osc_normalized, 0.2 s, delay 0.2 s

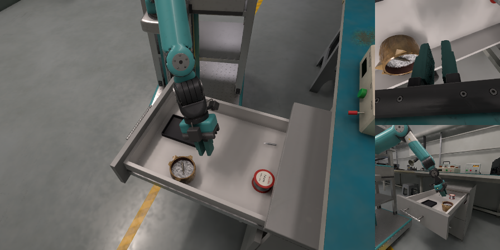R 764 156 91, 36 31 -88, 5 94 35, 14. Camera 1120 208 673, -59 -17 -79, -20 98 -6

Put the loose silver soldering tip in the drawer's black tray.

[-0.108, 0.185, -0.016, 0.190, 0.241, -0.284, 0.48]
